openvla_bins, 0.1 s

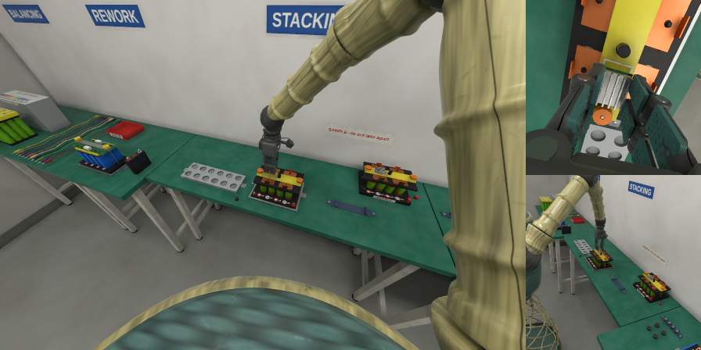R 35 -35 771, 1 71 70, -34 66 -67, 29. Camera 643, 0 -71 -70

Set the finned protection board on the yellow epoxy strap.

128 130 130 128 128 128 0
